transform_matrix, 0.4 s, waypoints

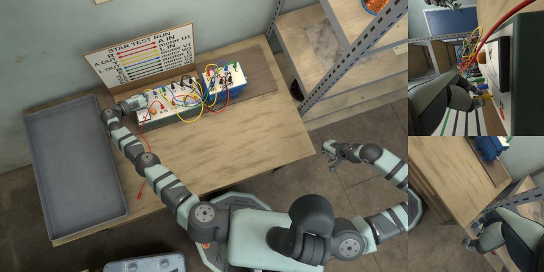R 383 -258 971, -28 -16 -94, 81 49 -33, 17, tips 13 18 104, 13 60 105, 5 36 63, -8 34 56. L 569 531 942, 76 -4 -65, -16 96 -25, 0, tips 9 -30 105, 14 -47 106, 5 -38 53, -8 -36 47. Base. Camera 96 211 2268, 24 3 -97, 11 -99 0
right matrix: -0.520 0.806 -0.283 0.383 0.854 0.493 -0.164 -0.258 0.007 -0.328 -0.945 0.971; gripper: 0.017; thumb: 0.013 0.018 0.104; index: 0.013 0.060 0.105; middle: 0.005 0.036 0.063; ring: -0.008 0.034 0.056
left matrix: -0.633 -0.156 0.758 0.569 -0.287 0.957 -0.043 0.531 -0.719 -0.245 -0.650 0.942; gripper: 0.000; thumb: 0.009 -0.030 0.105; index: 0.014 -0.047 0.106; middle: 0.005 -0.038 0.053; ring: -0.008 -0.036 0.047
base: 0.000 0.000 0.000

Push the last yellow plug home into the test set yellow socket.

right matrix: -0.520 0.806 -0.284 0.383 0.854 0.493 -0.166 -0.257 0.007 -0.329 -0.944 0.971; index: 0.012 0.060 0.105; middle: 0.006 0.036 0.063; ring: -0.008 0.033 0.056
left matrix: -0.635 -0.159 0.756 0.571 -0.286 0.958 -0.039 0.530 -0.718 -0.241 -0.653 0.940; thumb: 0.015 -0.052 0.096; index: 0.018 -0.023 0.095; middle: 0.005 -0.038 0.052
